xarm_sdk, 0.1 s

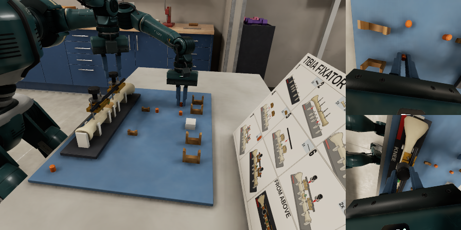R 372 73 990, 0 0 -100, 86 52 0, 30. L 601 150 867, 0 -11 -99, -100 0 0, 11. Base. Camera 679 -619 1225, -12 87 -47, 99 15 2
right.set_servo_cartesian([371.7, 73.2, 989.9, -180.0, -0.1, 121.2])
right.set_gripper_position(231)
left.set_servo_cartesian([601.2, 149.8, 866.8, -179.9, -6.1, -89.8])
left.set_gripper_position(87)
base.move(0.0, 0.0, 0.0)

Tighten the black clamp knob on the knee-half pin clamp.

right.set_servo_cartesian([371.7, 72.2, 989.9, -180.0, -0.1, 106.7])
right.set_gripper_position(308)
left.set_servo_cartesian([601.3, 149.7, 866.6, -179.9, -6.1, -89.8])
left.set_gripper_position(0)
